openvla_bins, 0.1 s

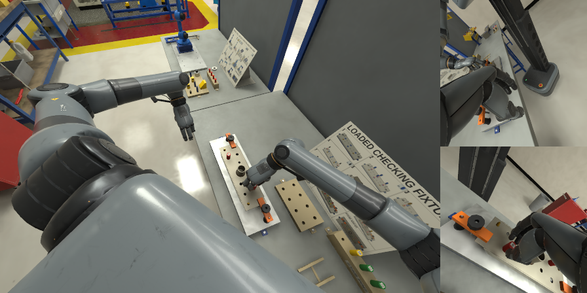R 144 159 651, 0 56 83, -94 29 -19, 20, tips 16 28 124, 25 65 124, 6 65 124, -13 42 57. L -163 -62 741, 0 55 84, -44 -75 49, 42, tips 17 -17 124, 26 -76 125, 6 -76 124, -13 -40 66. Base. Camera 729, 0 -55 -83

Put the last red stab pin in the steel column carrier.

134 128 119 128 129 129 86 128 129 128 128 128 128 128 128 128 128 127 129 128 128 128 128 128 128 113 128 128 128 128 128 128 128 128 128 128 128 128 128 128 128
